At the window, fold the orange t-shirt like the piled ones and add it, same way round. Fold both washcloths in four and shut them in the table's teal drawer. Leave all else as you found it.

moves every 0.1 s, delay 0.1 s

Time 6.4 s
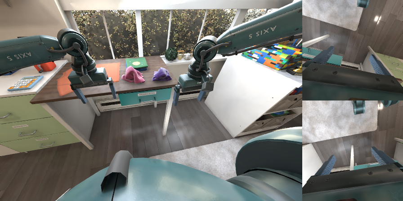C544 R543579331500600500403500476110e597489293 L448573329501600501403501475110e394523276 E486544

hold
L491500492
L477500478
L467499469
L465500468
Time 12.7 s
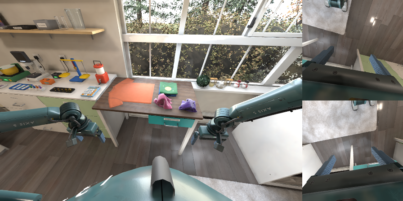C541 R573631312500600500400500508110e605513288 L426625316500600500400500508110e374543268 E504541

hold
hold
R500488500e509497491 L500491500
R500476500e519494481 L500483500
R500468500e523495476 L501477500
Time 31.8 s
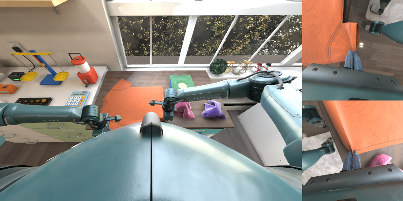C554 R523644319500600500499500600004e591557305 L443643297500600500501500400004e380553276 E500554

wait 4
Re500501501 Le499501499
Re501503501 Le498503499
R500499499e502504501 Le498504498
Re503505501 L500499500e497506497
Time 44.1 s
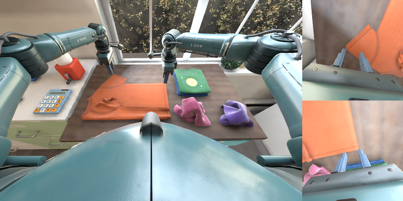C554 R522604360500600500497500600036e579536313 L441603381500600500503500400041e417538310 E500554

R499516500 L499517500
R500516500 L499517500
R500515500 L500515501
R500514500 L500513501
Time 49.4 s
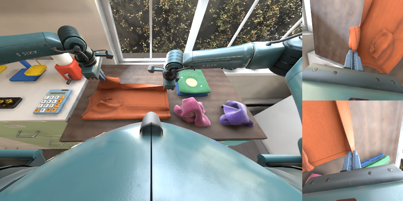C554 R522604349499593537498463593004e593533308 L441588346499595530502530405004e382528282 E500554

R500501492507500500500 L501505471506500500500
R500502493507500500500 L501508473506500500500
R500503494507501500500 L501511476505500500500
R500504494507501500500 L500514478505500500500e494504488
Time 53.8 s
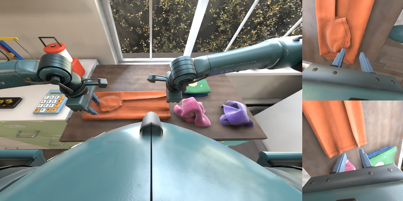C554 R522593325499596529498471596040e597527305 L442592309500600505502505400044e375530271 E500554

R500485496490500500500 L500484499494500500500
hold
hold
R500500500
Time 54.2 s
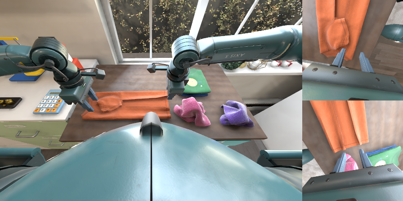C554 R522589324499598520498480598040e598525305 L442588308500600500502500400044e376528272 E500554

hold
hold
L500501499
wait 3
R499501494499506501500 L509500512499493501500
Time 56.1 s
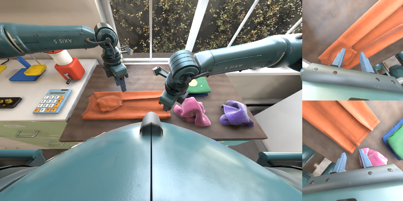C554 R521593310500599513561490579040e596529306 L470589335500600493568495427044e406525304 E500554

R500504498499515502500 L527504510501485501500
R500504498500514502500 L530504510501486501500
R500505499500515502500 L532504510500487501500
R500505499500515502500e500501500 L532506509500487501500
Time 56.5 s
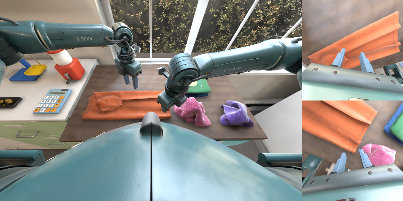C554 R520595309499599513577492563040e596531306 L482590340500600493583496444044e418526310 E500554

R500505499500515502500 L533507509501486501500e531503510
R500504499500515502500 L533507508501486501500e533500509
R500504499500515502500 L532507508501486500500
R500506499499515502500 L531509507500486501500
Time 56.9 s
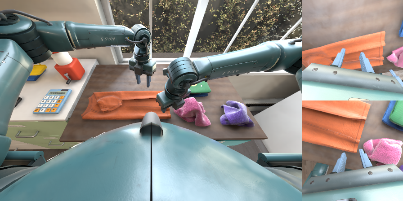C554 R520597309499599513590495544040e596532306 L496593344500600493593498462044e432527314 E500554

R500505499499514502500 L530508507500486501500
R500504499500514502500 L529508505500486501500
R500504499500515501500 L526508504501486501500
R500505500500515501500 L522507504501486501500
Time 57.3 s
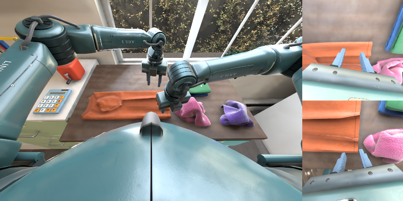C554 R520599308499599513597498523040e595534307 L509597346500600492599499483044e445530315 E500554

R500505500500514502500 L518507503501487500500
R500504500500510502500 L515507501500491500500
R500503500500505501504 L513506499500495500500
R500504500500503500500 L511505499500497500500
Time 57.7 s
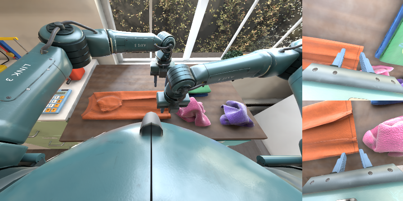C554 R520601308499599513600500505040e596536306 L517600347500600493600500499044e453532315 E500554

R500504500500502500500 L509505498500498500500
R500503500500501500500
hold
hold
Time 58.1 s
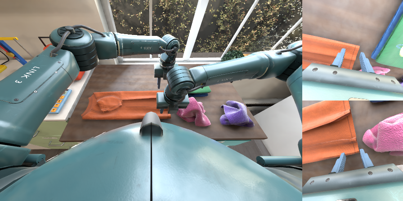C554 R520602308500599513600500503044e595537306 L520601346500600493600500502044e455533314 E500554

hold
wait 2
R500504500 L500505500
R500509499 L500510500
R499513498 L500513499
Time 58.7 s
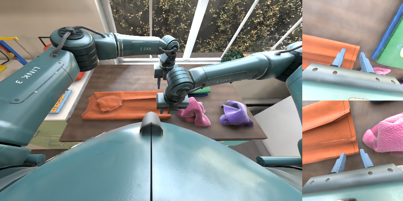C554 R521604308500599513600500503044e595538307 L520604346500600493600500502044e455535314 E500554

R499514498 L500513499
R499514498 L500514499
R499514498 L500515499
R500513498 L500513499
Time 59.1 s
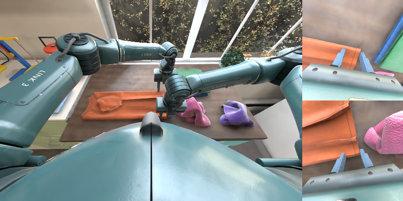C554 R520610307500599513600500503044e594542307 L520610346500600493600500502044e456538314 E500554

R500511498 L500510499
L500506499
hold
R500501500 L499503500
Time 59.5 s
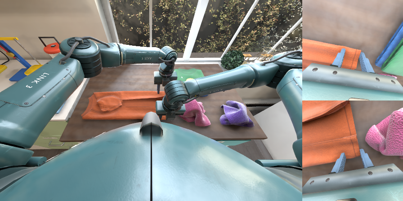C554 R520613307500599513600500503044e594543307 L520612346501600493600500502044e456539314 E500554

hold
R500501500500500500495 L499503500500500500495
R499501500
R498501500500500500490 L497502500500500501490
R497501500 L496502500
R497501501499500500495 L495502500500500500490
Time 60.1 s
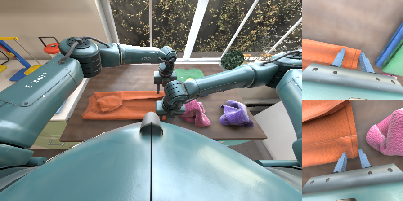C554 R519613306499599513600500503033e593543307 L519612346500600493600500502041e455539314 E500554

R497501501 L496502500500500500490
R497501500500500500494 L496502500500500500490
R497501500 L496502500500500500495
R497501500500500500494 L496502500500499501492
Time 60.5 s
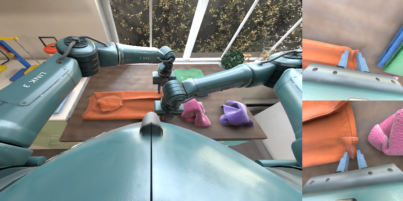C554 R518613307499599513600500503023e592544308 L518612346501600493600499502022e453539315 E500554

R496501500 L496502500
R497501500500501500494 L496502500499500500494
R497501500 L496502500
R497501501500500499496 L496502500500500500496
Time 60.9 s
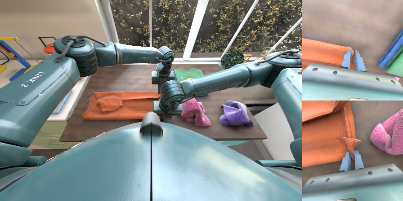C554 R517613306499599513600501502012e591544308 L516612346500600493600500502012e452539315 E500554

R497501501 L496502500
R498501500 L497502500
R498501500
hold
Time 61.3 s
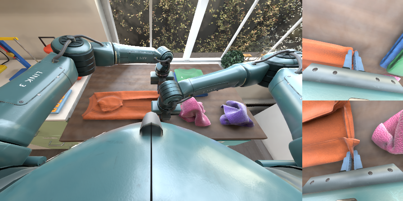C554 R516613307500599513600500502009e590544309 L515612346500600493600500502007e451538315 E500554

hold
hold
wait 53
R500495500 L498496500
R499489500 L497490500
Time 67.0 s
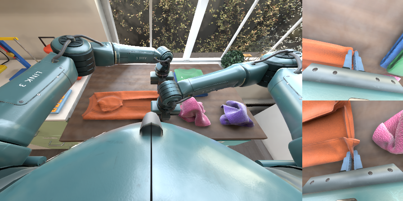C554 R515613306500599513600500502009e589544309 L515612346500600493600500502007e451538315 E500554

R498485500 L497486500
R497483500e499488502 L496483500
R496480500e497487502 L495481500
R493479500e495487504 L493479500
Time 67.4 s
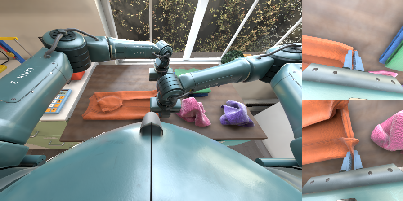C554 R514606306500599513600500502009e589540310 L513605345500600493600500502007e448534315 E500554

R490477499 L490476500
R488476499 L488476500
R487475500 L487475500
R486479500 L486479499e485484498
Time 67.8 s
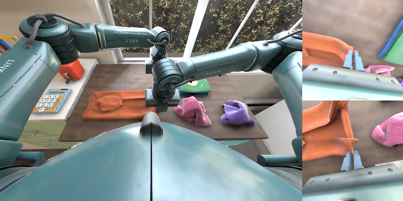C554 R509593306500599513600500502009e584532311 L509593345500600493600500502007e442527315 E500554

R486482500500500498500 L486482500500500498500
R486484500500500497500 L486484500500500497500
R486486500500500496500 L486486500499500496500
R485486500500500496500 L485486500500500496500
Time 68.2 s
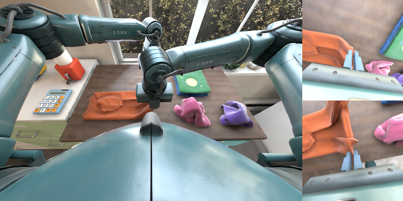C554 R503587306504599513600496502009e575528313 L502586345504600493600496502007e434524313 E500554

R484488500500500495500 L484488499500500496500
R484491500500500496500 L485491499500500496500
R490494500500500498500 L491495500500500497500
L497498500
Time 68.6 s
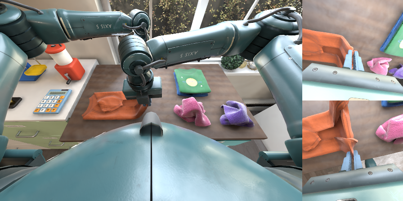C554 R497583306509599513600490502009e567526314 L497582345510599494600491502007e427523312 E500554

R500500500
hold
hold
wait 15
B499502500
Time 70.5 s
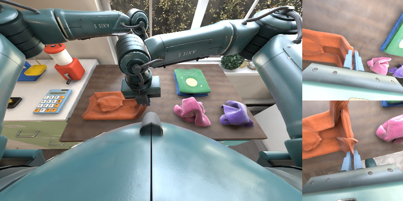C554 R497583306509599513600490502009e566525314 L496582345510599494599490502007e426523312 E500554

B499508500
B500517500
B500524500
B500526501
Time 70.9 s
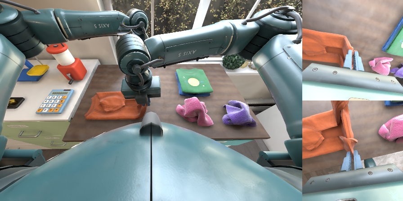C554 R497583306509599513600491502009e566525314 L496582345510599494599490502007e426523311 E500554

B499524501
B499518500
B500509500
hold
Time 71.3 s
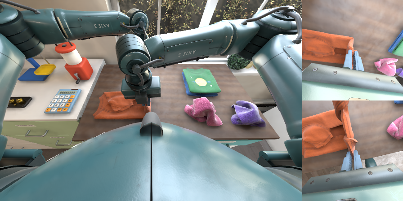C554 R497583306509599513599490502009e567525314 L497582345510599494599490502007e426523312 E500554

B500500500
B500501500
B500503500
B500504500
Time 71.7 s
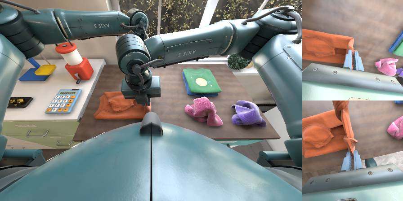C554 R497583306509599513600490502009e566525314 L496582345510599494599490502007e426523312 E500554

B500505500
B500506500
B500507500
B500507500
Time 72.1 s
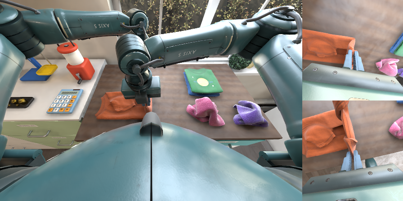C554 R497583306509599513600490502009e567525314 L496582345510599494599490502007e426523311 E500554

B500508500
B499509500
B499509500
B500509500
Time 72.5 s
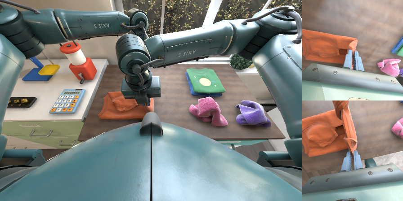C554 R497583306509599513600490502009e566525314 L496582345510599494599490502007e426523312 E500554

B500510500
B500510500
B500510500
B500511500
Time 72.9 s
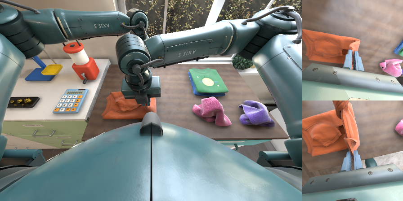C554 R497583306509599513600490502009e566525314 L496582345510599494599490502007e426523312 E500554

B500511500
B500511500
B499511500
B499511500
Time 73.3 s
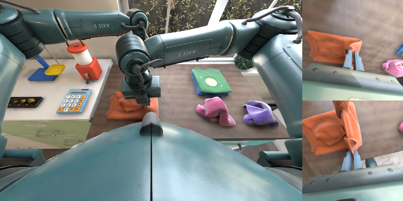C554 R497583306509599513600490502009e566525314 L496582345510599494599490502007e425523311 E500554

B500510501
B500510501
B500509500
B500509500
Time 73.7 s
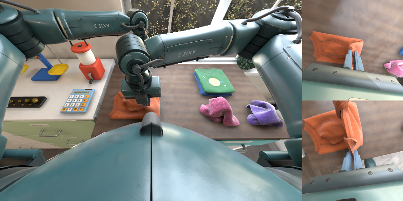C554 R497583306509599513600490502009e566525314 L496582345510599494599490502007e426523311 E500554

B500509500
B500508500
B500507500
B500507500
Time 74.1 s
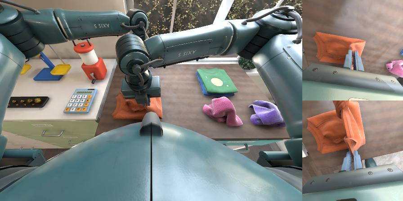C554 R497583306509599513600490502009e566525314 L496582345510599494599490502007e426523312 E500554

B500506500
B500505500
B500504500
B500503500
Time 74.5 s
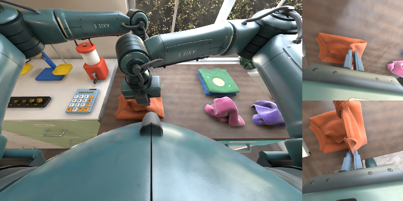C554 R497583306509599513600490502009e566525314 L496582345510599494599490502007e426523311 E500554

B500502500
hold
hold
hold
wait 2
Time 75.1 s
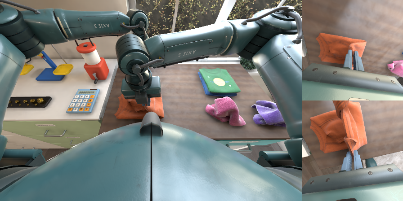C554 R497583306509599513600490502009e566525314 L496582345510599494599490502007e426523312 E500554

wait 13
R489503499500500498500 L489503499500500498500
R479506499500500496500 L479506498500500496500
R474509499500500495500 L473508499500500495500
R476510499500500495500 L476509499500500496500
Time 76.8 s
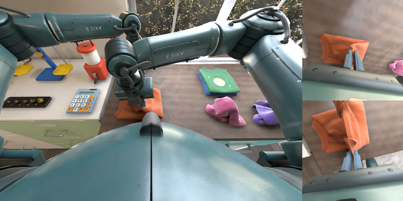C554 R491585306513598513599487502009e560526315 L491584345514599494599486502007e420524310 E500554

R479510500500500496500 L479510499500500496500
R480511500500500496500 L480512499500500496500
R481513500500500496500 L481514499499500496500
R482515499500500497500 L482515499499500497500
